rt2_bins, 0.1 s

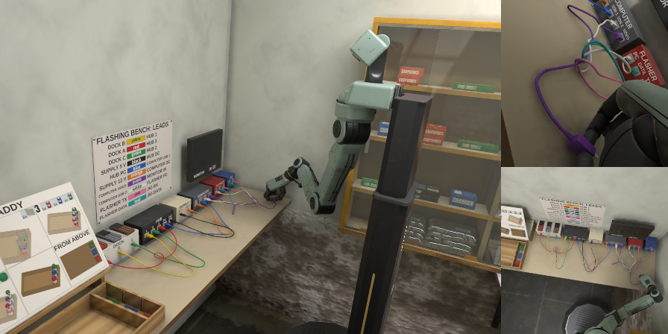R 536 -334 5, 19 -24 -95, 78 63 0, 0, tips 22 42 128, 25 68 131, 8 54 75, -13 51 67. Base. Camera -286 1391 817, 47 -83 -31, -85 -51 7

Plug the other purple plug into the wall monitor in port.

0 128 128 128 128 128 128 254 128 128 128 128 128 128 128 128 128 128 128 128 128 128 128
